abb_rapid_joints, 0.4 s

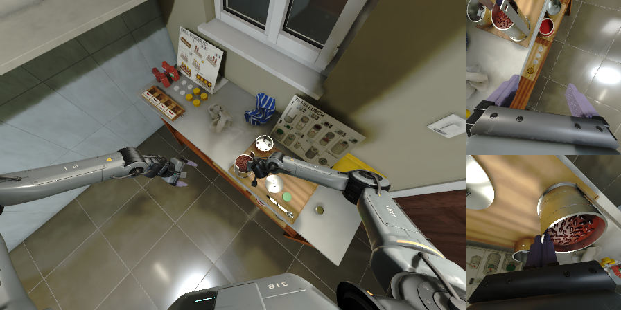R joints 42 36 -81 90 -37 -53 121, 482 -171 113, 42 -6 -91, 15 99 1, 5. L joints 94 42 -135 104 -26 5 -161, 443 170 228, 4 -40 -91, -77 57 -28, 94. Torso joints 644. Base. Camera 216 -9 952, 37 -6 -93, -15 -99 0
T_ROB_R: MoveAbsJ [41.5,36.2,-81.3,89.8,-37.4,-53.4,120.7], vmax, fine, tool0;
T_ROB_R: g_MoveTo 5.1;
T_ROB_L: MoveAbsJ [94.2,41.7,-135.5,103.8,-26.2,4.6,-161.1], vmax, fine, tool0;
T_ROB_L: g_MoveTo 94.0;
Set_torso [644.4];
Set_base [0.0,0.0,0.0];

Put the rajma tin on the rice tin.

T_ROB_R: MoveAbsJ [41.5,36.1,-81.4,89.6,-37.1,-53.4,120.6], vmax, fine, tool0;
T_ROB_R: g_MoveTo 22.1;
Set_base [0.1,0.0,0.0];
